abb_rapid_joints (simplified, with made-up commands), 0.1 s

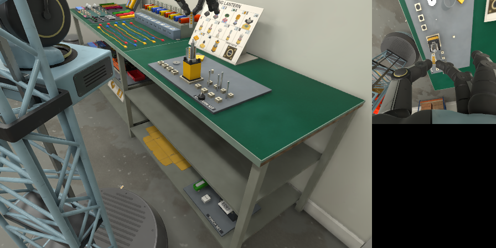R joints 11 18 -9 112 0 51 33, 603 -192 1105, -2 -5 -100, 62 -79 3, 5, tips 0 -16 175, 30 96 176, 0 13 177, -30 95 176. Torso joints 536. Camera -335 -523 1288, 75 27 -60, 36 -93 2
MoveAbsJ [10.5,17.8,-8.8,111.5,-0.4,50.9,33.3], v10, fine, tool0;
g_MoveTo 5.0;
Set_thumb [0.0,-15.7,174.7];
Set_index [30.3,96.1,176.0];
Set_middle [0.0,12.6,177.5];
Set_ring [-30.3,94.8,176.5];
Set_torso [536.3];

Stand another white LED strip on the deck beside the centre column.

MoveAbsJ [11.7,20.5,-6.7,112.8,-0.9,46.4,24.6], v150, fine, tool0;
g_MoveTo 0.0;
Set_thumb [0.0,8.3,162.7];
Set_index [30.3,95.7,176.2];
Set_middle [0.0,-24.9,154.8];
Set_ring [-30.3,94.4,176.7];
